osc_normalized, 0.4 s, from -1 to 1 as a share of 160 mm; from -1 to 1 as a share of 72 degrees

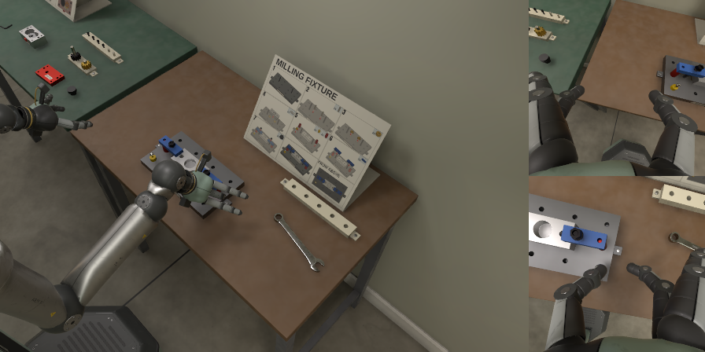R 585 -185 118, 50 6 -86, 28 -95 10, 29, tips 0 -24 145, 23 101 131, 0 22 147, -23 101 131. L 455 279 175, 75 15 -64, 20 -98 1, 97, tips 0 58 145, 23 -99 133, 0 -56 147, -23 -102 129. Base. Camera 184 -786 1158, 42 42 -81, 70 -71 0

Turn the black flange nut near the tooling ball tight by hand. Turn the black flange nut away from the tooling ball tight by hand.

[-0.010, 0.033, 0.012, -0.004, -0.001, 0.000, 0.54, 0.000, 0.000, 0.000, 0.000, 0.000, 0.000, 0.000, 0.000, 0.000, 0.000, 0.000, 0.000, -0.012, 0.032, -0.004, -0.004, -0.001, 0.000, -0.53, 0.000, 0.000, 0.000, 0.000, 0.000, 0.000, 0.000, 0.000, 0.000, 0.000, 0.000, 0.000, 0.012, -0.049, 0.001]
